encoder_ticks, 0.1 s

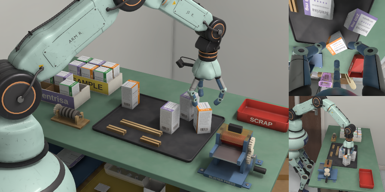R joints 27 49 71 4 55 -6, 550 -278 123, 0 1 -100, 92 -39 0, 65, tips 0 -41 146, 35 21 147, -35 20 146. Torso joints 303. Base. Camera -675 -732 843, 77 43 -48, 49 -87 0
2350,2601,2854,2089,2678,1982,65,0,-41,146,35,21,147,-35,20,146,303,0,0,2048

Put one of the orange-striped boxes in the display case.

2349,2604,2855,2089,2673,1983,65,0,-40,146,35,21,146,-36,20,146,303,0,0,2048
